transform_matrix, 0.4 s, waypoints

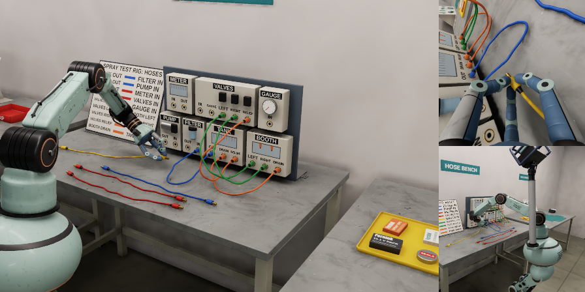R 579 32 58, 5 -78 -62, -4 62 -79, 11, tips 0 -11 146, 14 6 147, -13 6 146. Base. Camera -787 -1092 748, 79 50 -35, 53 -85 1
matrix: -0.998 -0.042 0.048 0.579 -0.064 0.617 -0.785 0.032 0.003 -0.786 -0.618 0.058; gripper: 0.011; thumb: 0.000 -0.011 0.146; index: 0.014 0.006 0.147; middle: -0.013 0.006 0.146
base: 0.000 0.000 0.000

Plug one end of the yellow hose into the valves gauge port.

matrix: -0.998 -0.042 0.048 0.580 -0.064 0.615 -0.786 0.032 0.003 -0.787 -0.617 0.059; gripper: 0.000; thumb: 0.000 -0.009 0.145; index: 0.003 0.004 0.142; middle: -0.002 0.004 0.141
